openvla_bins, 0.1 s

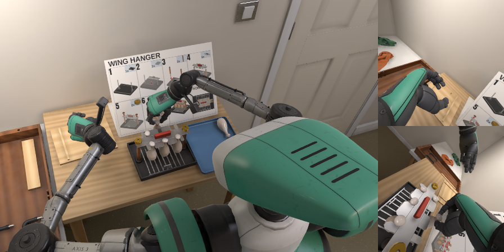R -113 -17 1366, -13 52 84, -93 23 -29, 6, tips 16 33 124, 15 63 125, 6 43 67, -10 41 60, -21 41 54. L -326 -22 1240, 7 -15 99, 99 16 -4, 29, tips 15 -24 124, 24 -69 125, 6 -69 125, -10 -40 66, -22 -40 60. Base. Camera 1166, 8 -65 -76

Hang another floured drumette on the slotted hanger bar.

129 132 127 128 128 128 0 128 128 128 128 128 128 128 128 128 128 128 128 128 128 128 128 128 128 128 128 128 78 128 128 128 128 128 128 128 128 128 128 128 128 128 128 128 128 128 128
